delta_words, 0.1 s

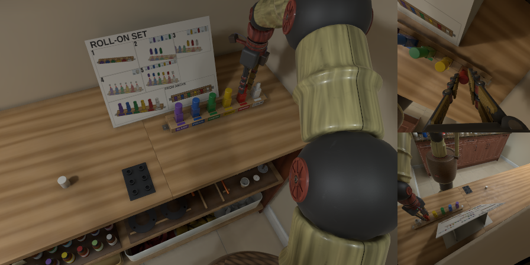R 206 696 697, -1 100 0, 55 1 84, 23. Base. Camera 796, 5 82 57, 100 -6 0

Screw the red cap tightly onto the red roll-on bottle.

R right 1 cw 1 tipright 1 open 15 B500500500
